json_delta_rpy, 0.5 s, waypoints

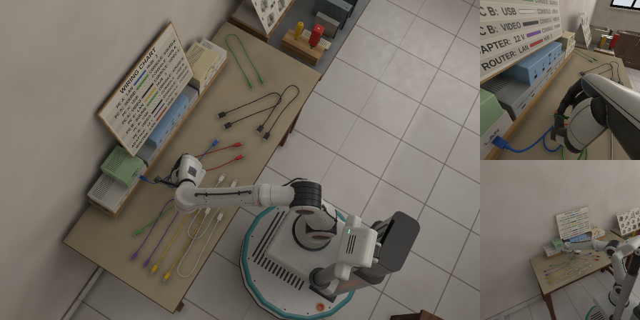R 659 118 81, 45 6 -89, 9 -100 -2, 0, tips 25 53 154, 27 78 157, 9 64 89, -14 61 79, -32 60 72. Base. Camera 208 563 1973, 13 -31 -94, -85 -52 6

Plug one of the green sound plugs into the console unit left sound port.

{"arm": {"position": {"x": 21.8, "y": -81.3, "z": -16.4}, "rotation": {"roll": -0.7, "pitch": 0.3, "yaw": -11.5}, "thumb": {"thumb_x": 1.0, "thumb_y": 13.5, "thumb_z": -6.5}, "index": {"index_x": 2.1, "index_y": -13.6, "index_z": -7.7}, "middle": {"middle_x": 0.0, "middle_y": -0.2, "middle_z": 0.1}, "ring": {"ring_x": -0.2, "ring_y": 0.3, "ring_z": -0.3}, "little": {"little_x": 1.0, "little_y": -0.7, "little_z": 0.7}}}
